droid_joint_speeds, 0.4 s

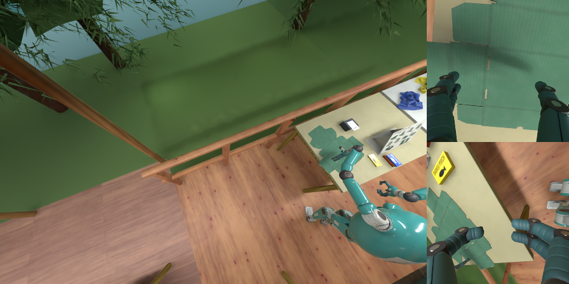R joints 127 45 -98 142 -107 75 128, 340 -55 141, 41 0 -91, -91 0 -41, 41, tips 0 -30 129, 12 28 130, -12 28 130. L joints 86 37 -52 55 -111 93 -11, 636 193 61, 3 2 -100, 73 -68 0, 126, tips 0 75 145, 12 -74 147, -12 -74 147. Torso joints 447. Base. Camera -5 1348 1616, 37 12 -92, 16 -99 -7

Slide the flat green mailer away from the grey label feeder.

[0.00, 0.01, 0.00, 0.00, 0.00, 0.00, -0.01, 0.67, 0.000, 0.000, 0.000, 0.000, 0.000, 0.000, 0.000, 0.000, 0.000, -0.02, -0.03, -0.02, -0.04, -0.02, -0.04, -0.01, 0.00, 0.000, 0.000, 0.000, 0.000, 0.000, 0.000, 0.000, 0.000, 0.000, 0.000, 0.000, 0.000, 0.000]
